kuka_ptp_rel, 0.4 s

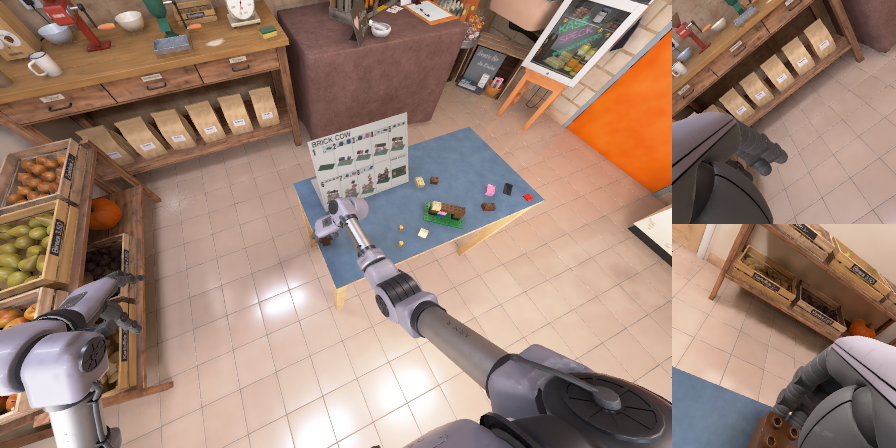R joints 32 -4 55 33 -77 -78, 568 -129 18, 0 0 -100, 26 97 0, 26, tips 14 26 124, 22 66 125, 5 67 125, -11 40 63, -27 37 57. L joints 11 36 130 32 -97 22, 471 364 307, 0 0 -100, -100 0 0, 96, tips 15 12 123, 26 -105 124, 5 -106 125, -16 -106 122, -40 -102 103. Torso joints 528. Base. Head -23 62. Camera 219 -25 842, 43 -18 -88, -39 -92 0

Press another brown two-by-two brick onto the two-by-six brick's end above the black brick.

R: PTP_REL {A1 -6.87, A2 1.05, A3 15.99, A4 -0.85, A5 -5.47, A6 8.15}
R: GRIP(10.9)
R: SET_thumb({thumb_x 0.5, thumb_y 1.3, thumb_z -1.2})
R: SET_index({index_x -1.0, index_y -2.1, index_z -0.7})
R: SET_middle({middle_x 0.0, middle_y -1.3, middle_z -0.8})
R: SET_ring({ring_x -0.1, ring_y 0.1, ring_z -3.9})
R: SET_little({little_x -0.1, little_y 0.0, little_z -2.4})
L: PTP_REL {A1 -0.20, A2 0.09, A3 0.17, A4 0.04, A5 0.03, A6 0.14}
